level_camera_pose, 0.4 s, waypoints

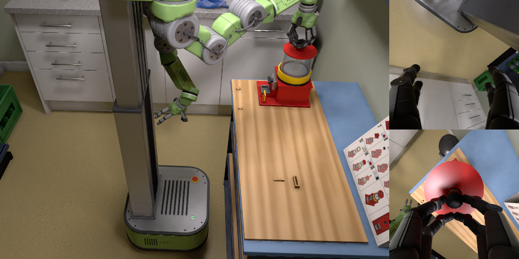R 441 795 1324, 4 100 1, 76 -2 -65, 25, tips 18 -20 147, 18 22 146, -18 6 142, -18 -7 142. L -116 1328 1447, -43 87 26, -82 -25 -51, 126, tips 18 74 147, 18 -74 147, -18 -74 147, -18 74 147. Base. Camera 1939, 1 70 71, 100 -1 0
R610699581504600501576498435025t500500500i500500500m500500500r500500500 L471832612457587526418475449126t500500500i500500500m500500500r500500500 B500500500

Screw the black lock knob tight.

R609699582503600499545498411011t500515495i500481493m500497498r500503499
